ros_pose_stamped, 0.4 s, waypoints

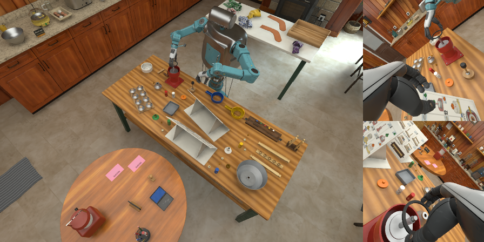R 483 -147 247, 1 0 -100, 86 51 1, 75, tips 15 1 125, 24 92 126, 6 90 125. L 475 262 336, 0 0 -100, -50 87 0, 28, tips 15 -26 124, 24 -68 125, 6 -68 125. Base. Camera 1267 1089 1527, -31 -44 -84, -82 58 0
right_pose: {position: {x: 0.4830, y: -0.1474, z: 0.2466}, orientation: {x: 0.497, y: 0.868, z: 0.004, w: 0.002}}
right_gripper: {position: 0.0751}
right_thumb: {thumb_x: 0.0152, thumb_y: 0.0007, thumb_z: 0.1247}
right_index: {index_x: 0.0236, index_y: 0.0919, index_z: 0.1258}
right_middle: {middle_x: 0.0064, middle_y: 0.0898, middle_z: 0.1254}
left_pose: {position: {x: 0.4746, y: 0.2622, z: 0.3364}, orientation: {x: 0.259, y: -0.966, z: 0.001, w: 0.002}}
left_gripper: {position: 0.0275}
left_thumb: {thumb_x: 0.0153, thumb_y: -0.0256, thumb_z: 0.1244}
left_index: {index_x: 0.0242, index_y: -0.0678, index_z: 0.1250}
left_middle: {middle_x: 0.0065, middle_y: -0.0684, middle_z: 0.1251}
base: {forward: 0.0000, left: 0.0000, turn_left: 0.000}

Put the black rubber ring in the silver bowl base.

right_pose: {position: {x: 0.4830, y: -0.1474, z: 0.1966}, orientation: {x: 0.496, y: 0.866, z: 0.050, w: 0.028}}
right_gripper: {position: 0.0743}
right_thumb: {thumb_x: 0.0152, thumb_y: 0.0014, thumb_z: 0.1248}
right_index: {index_x: 0.0235, index_y: 0.0921, index_z: 0.1257}
right_middle: {middle_x: 0.0066, middle_y: 0.0901, middle_z: 0.1254}
left_pose: {position: {x: 0.4742, y: 0.2612, z: 0.3369}, orientation: {x: 0.259, y: -0.966, z: 0.001, w: 0.002}}
left_thumb: {thumb_x: 0.0146, thumb_y: -0.0256, thumb_z: 0.1247}
left_index: {index_x: 0.0241, index_y: -0.0677, index_z: 0.1250}
left_middle: {middle_x: 0.0067, middle_y: -0.0683, middle_z: 0.1256}
base: {forward: 0.0002, left: -0.0002, turn_left: 0.000}
